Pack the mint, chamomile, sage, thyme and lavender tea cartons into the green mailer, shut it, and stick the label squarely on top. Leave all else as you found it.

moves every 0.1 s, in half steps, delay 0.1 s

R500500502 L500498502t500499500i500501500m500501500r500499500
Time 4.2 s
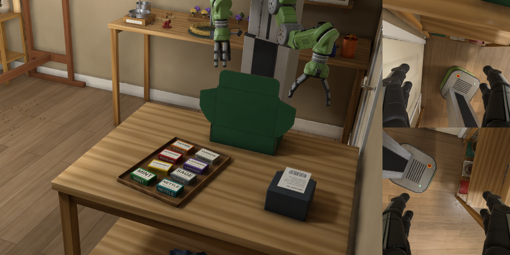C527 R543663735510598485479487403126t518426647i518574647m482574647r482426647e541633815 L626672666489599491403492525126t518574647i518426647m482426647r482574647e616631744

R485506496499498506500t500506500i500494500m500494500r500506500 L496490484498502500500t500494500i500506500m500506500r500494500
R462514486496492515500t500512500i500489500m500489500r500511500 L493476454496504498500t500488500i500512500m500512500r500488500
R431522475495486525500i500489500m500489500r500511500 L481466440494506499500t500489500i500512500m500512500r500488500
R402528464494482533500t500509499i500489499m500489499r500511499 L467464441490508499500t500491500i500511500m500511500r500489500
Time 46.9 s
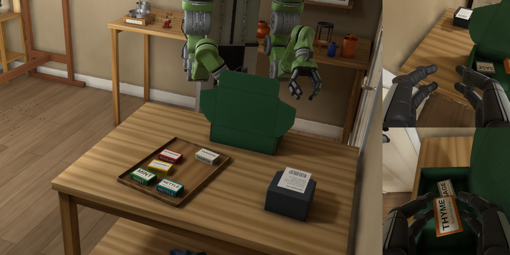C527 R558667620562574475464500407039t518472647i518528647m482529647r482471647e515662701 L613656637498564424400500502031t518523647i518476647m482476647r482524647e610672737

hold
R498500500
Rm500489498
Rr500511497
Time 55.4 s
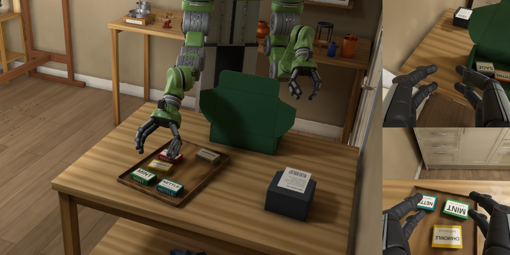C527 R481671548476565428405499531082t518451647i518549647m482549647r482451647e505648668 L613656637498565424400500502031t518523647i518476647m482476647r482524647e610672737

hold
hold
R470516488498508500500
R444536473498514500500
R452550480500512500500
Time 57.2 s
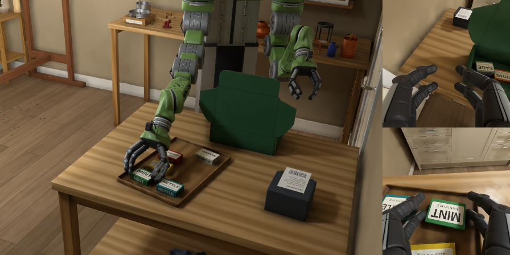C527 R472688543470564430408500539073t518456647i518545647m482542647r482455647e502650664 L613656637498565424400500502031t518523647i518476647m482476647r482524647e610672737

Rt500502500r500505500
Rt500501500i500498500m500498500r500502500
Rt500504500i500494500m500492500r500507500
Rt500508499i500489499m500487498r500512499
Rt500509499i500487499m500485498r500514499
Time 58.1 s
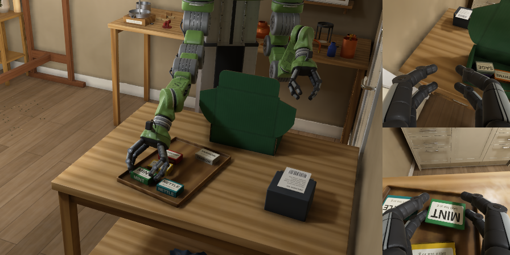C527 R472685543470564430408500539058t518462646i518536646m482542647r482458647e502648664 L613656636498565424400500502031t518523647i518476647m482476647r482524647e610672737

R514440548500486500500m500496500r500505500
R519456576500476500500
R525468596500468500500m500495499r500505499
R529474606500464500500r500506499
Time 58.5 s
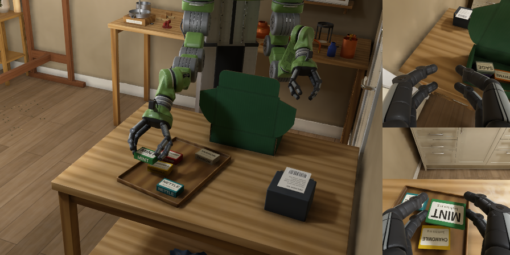C527 R475672552477564427404500529063t518460647i518539646m482542647r482458647e501652672 L613656637498565424400500502031t518523647i518476647m482476647r482524647e610672737

R531474608500464500500m500494499
R531476606502464500500r500506500
R531476606502464500500m500493500r500506500
R531476606502462498500r500507500e495518566
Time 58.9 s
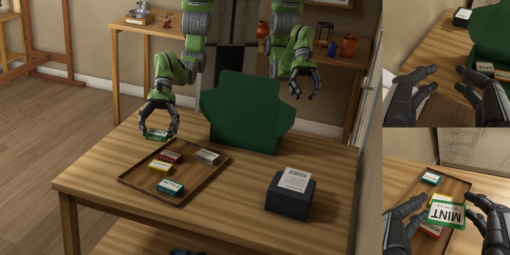C527 R482667575497564423400499504064t518460647i518539646m482542646r482459646e501661691 L613656637498565424400500502031t518523647i518476647m482476647r482524647e611672737

R531476606502462498500m500492500e495514560
R531474604502464498500
R533474604502464500500m500491500
R539472602502464500500m500491499r500508499
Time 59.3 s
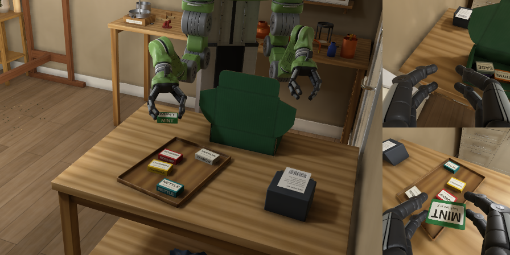C527 R490662598517564425403500477064t518460647i518540646m482542647r482459647e500664705 L613656637498565424400500502031t518523647i518476647m482476647r482524647e611672737

R545472596502464498500
R555468593502464498500m500491499
R561468587502466500500m500491499r500509499
R569472575502468500500m500490499r500509500
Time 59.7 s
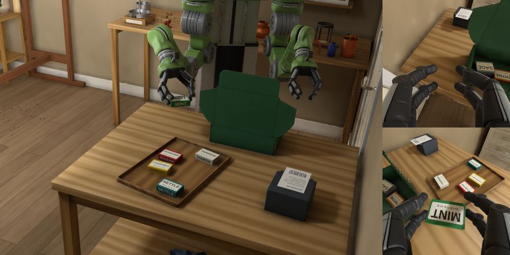C527 R500655619536563432412500453064t518460647i518540646m482541647r482458646e502665715 L613656637498565424400500502031t518523647i518476647m482476647r482524647e611672737

R579476563502468498500r500510500
R590484547502466498500
R598492533502466500500
R602502517502466500500m500489499r500511499
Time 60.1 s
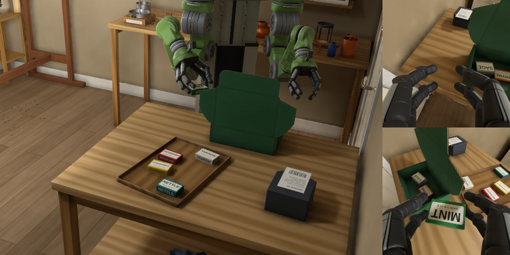C527 R517650632550564442425499434064t518460647i518540646m482541647r482459647e504666718 L613656637498565424400500502031t518523647i518476647m482476647r482524647e611672737

R598512503502468498500
R588524487502470498500
R578534473500472498500m500488499
R570544463500476498500r500512499
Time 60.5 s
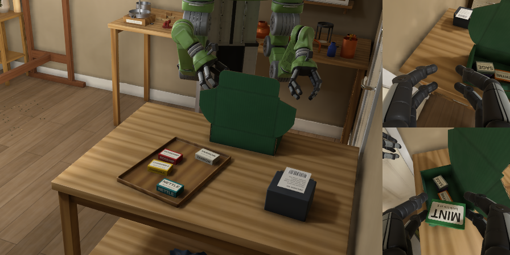C527 R538653633562565456442500419064t518460647i518540646m482541647r482459647e508667715 L613656637498565424400500502031t518523647i518476647m482476647r482524647e611672737

R564548457500476500500
R562550453500476500500
R558548455500480498500r500513498
R536530472498488498500m500487498
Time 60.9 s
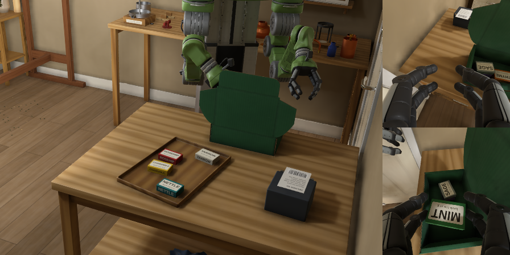C527 R552663624569565468458500409064t518460647i518540646m482541647r482459647e511669705 L613656637498564424400500502031t518523647i518476647m482476647r482524647e610672737

R512510492
hold
Rr500513498
Rm500486498
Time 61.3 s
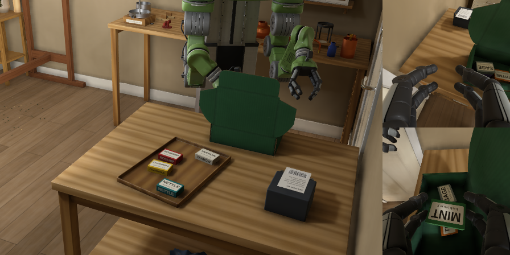C527 R557667621571564472463500407064t518460647i518540646m482541646r482459647e512670702 L613656637498564424400500502031t518523647i518476647m482476647r482524647e611672737

hold
Rm500486499r500514499
R498498502m500485499
R498498502
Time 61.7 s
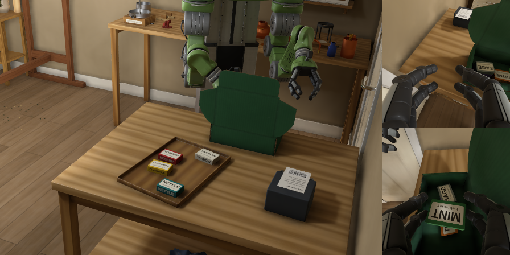C527 R557667620571564471463500407064t518460647i518540646m482541646r482459646e512670702 L613657637498565424400500502031t518523647i518476647m482476647r482524647e611672737

hold
Rr500515498
Rm500485498
R500518502
R500550502m500484498
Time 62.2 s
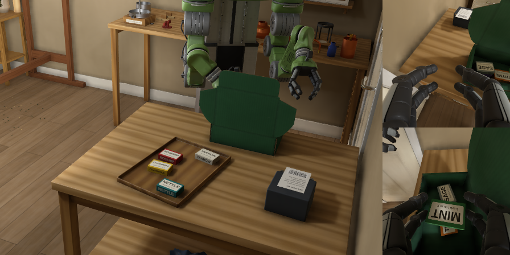C527 R557667620571564471463500407064t518460647i518540646m482541647r482459647e512670702 L613656637498565424400500502031t518523647i518476647m482476647r482524647e611672737

R500566502r500516498
R500562502
R500544502 L500498502
R500530504
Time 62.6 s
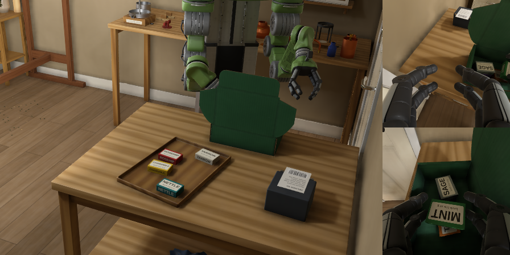C527 R557679620571564471463500407064t518460647i518540646m482541647r482459647e512675706 L613656637498565424400500502031t518523647i518476647m482476647r482524647e611672737

R500518502t500494500i500506500m500490499r500510499
R500506502t500490499i500510500m500495499r500504500
Rm500497499r500503500
Rt500495500i500506500m500498500r500501500
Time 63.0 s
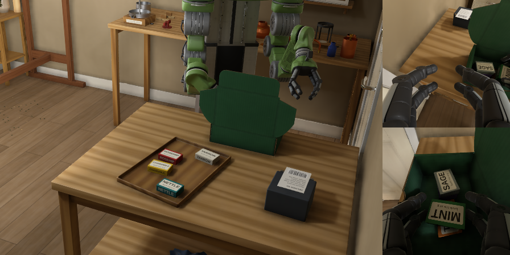C527 R557684620571564471463500407077t518453647i518546647m482542647r482458647e512678708 L613656637498565424400500502031t518523647i518476647m482476647r482524647e611672737

Rm500499500r500500501
Rm500501500r500499500
Rm500502500r500498500
Rm500504500r500497500
